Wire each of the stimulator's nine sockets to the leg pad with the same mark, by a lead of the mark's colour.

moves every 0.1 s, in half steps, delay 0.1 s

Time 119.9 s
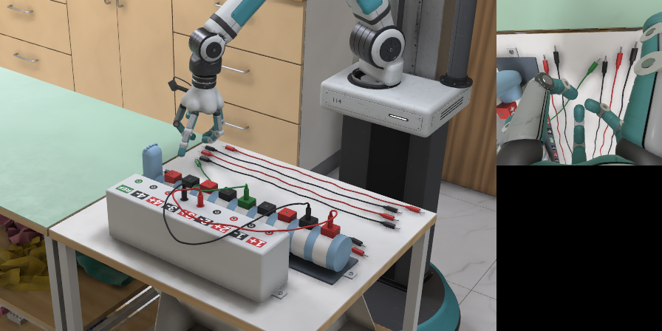C528 R471732718492600498600508498018t500483633i613463629m509514633r490514633l388463629e549608755

R501504502501500502500
hold
hold
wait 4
R503500501
hold
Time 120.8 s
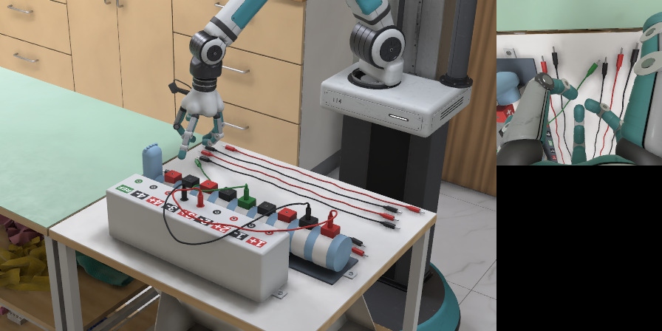C528 R471733718491600499600509498018t500483633i613463629m509514633r490514633l388463629e548608755

R503498501
hold
hold
R502516503501492497500
R503534505503484493500
R503552505502478489500
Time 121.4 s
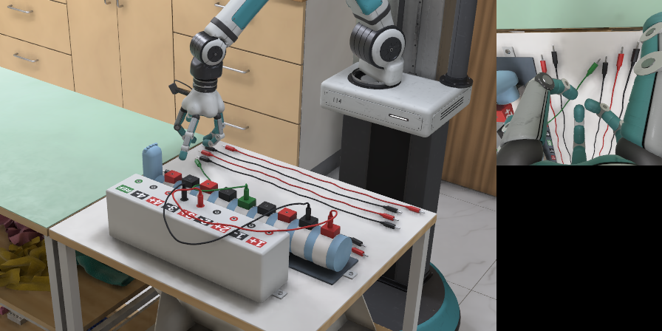C528 R471736718493600499600507502018t500483633i613463629m509514633r490514633l388463629e546610754

R505560504502474489500
R505554504500480493500
R505542504499488496500
R502532503
R501528502
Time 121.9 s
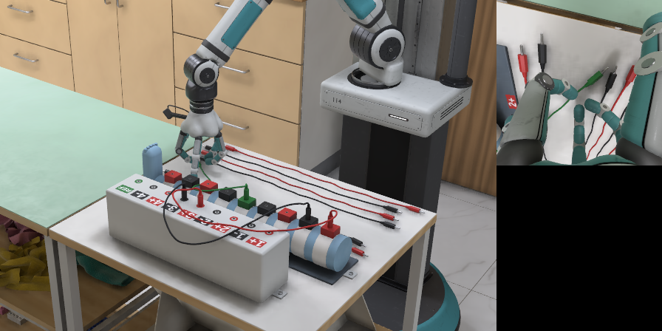C528 R473750719500600500598500519018t500483633i613463629m509514633r490514633l388463629e537616751

R501520502
R503514501
R501508502
hold
hold
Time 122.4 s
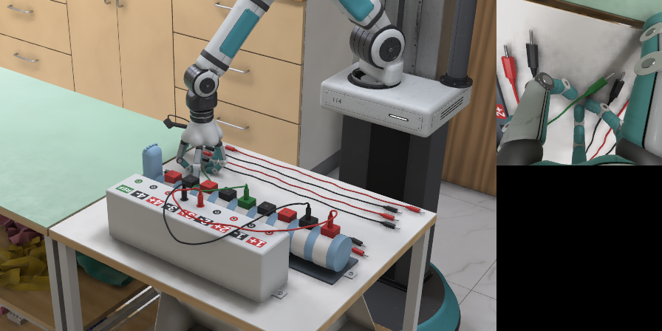C528 R473754719500600500598500519018t500483633i613463629m509514633r490514633l388463629e536618750

Rt500504500m498497500r502497500
Rt500505500m497495500r503496500
Rt500505500r503496500
Rt500505500m497495500r503496500
Rt500505500m497496500r503496500
Rt500505500m497496500r503496500
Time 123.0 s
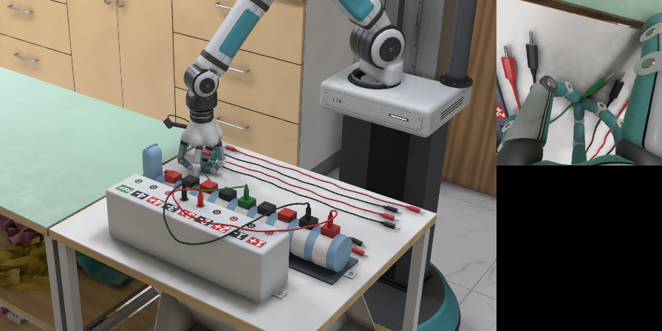C528 R473754719500600500598500519005t500490633i613463629m506508633r493509633l388463629e536618750

Rt500505500m496495501r504496500
Rt500506500m495495501r505495501
R500502500t500506499m495494500r505494501
Rt500501498m498498498r506493499
Rt500505495i499500501m496496497r505495496
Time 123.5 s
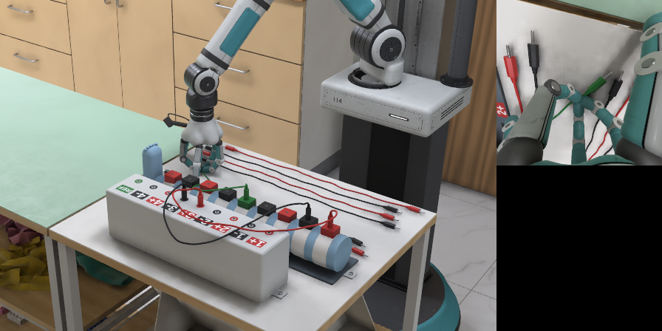C528 R473753719500600500598500519000t500492636i613463629m505506637r494506637l388463629e536617750

Rt500508493i498501502m495494495r505494494l502501502
Rt500510493i495501504m493493495r506494494l504501504
Ri494502505l506502505
R500500500t500510493i494502505l506502505
R501494502i494502505l506502505
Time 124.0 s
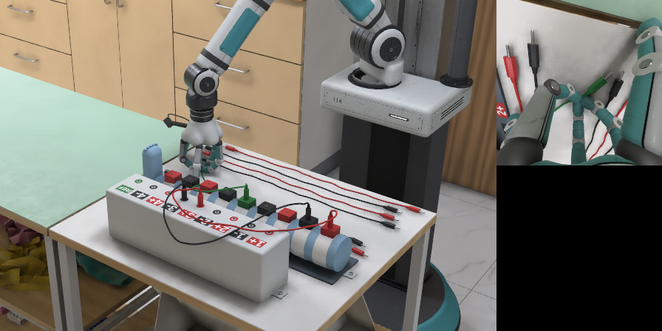C528 R473753719500600500598500519000t500492636i607465633m505505636r494505636l393465634e536617750

R502482499i494502505l506502505
R502470496i494502504l506502504
R506460491i494502504l506502504
R507452486i494502504l506502504
R507460486i493502504m493493493l507502504
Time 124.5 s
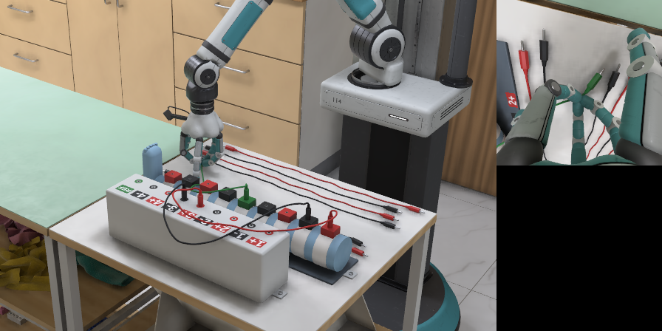C528 R473745716500600500598500519000t500492636i599468640m505505637r494505636l401468640e541614751

R503480493i493502504l507502504
Ri493502504l507502504
Ri494502503l506502503
hold
hold
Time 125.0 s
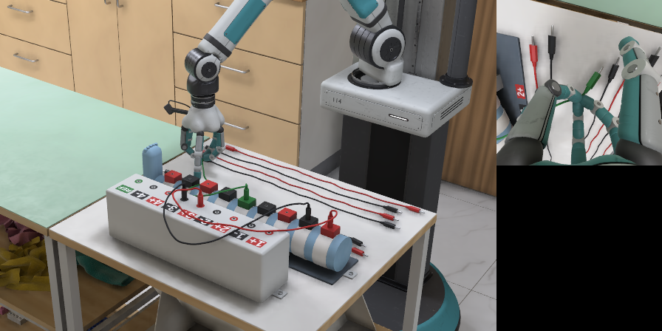C528 R474743715500600500598500519000t500493636i590471645m505505637r494505636l410471645e542613751

R499482498t500508493m494494494
R492460496498504501500r506495495
R477432487495510503500t500507494i501500500m494494495l499500500
R463412477492514506500i503499499m495495495r505496495l498499499
R447400468488520508500i504499498l496499498
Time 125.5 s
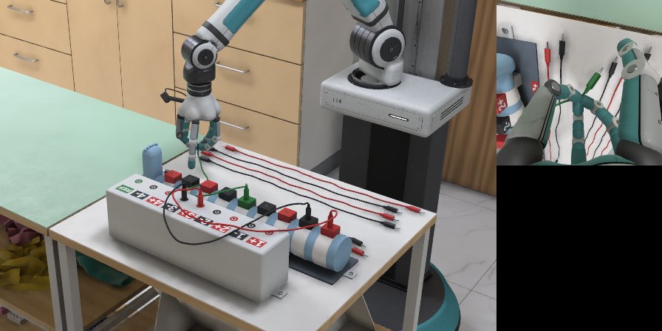C528 R468729712498600496599503513000t500492636i590471645m505505637r494505636l410471645e545610753

R438396462486526507500t500506494i504499498r505496496l495499498
R434396460486526507500i504499498l495499497
R433396458486526507500t500506495i504499498m495495496l496499498
R433398458483526507500i504499498l497499498
R434398460482526505500i503499498l497499498
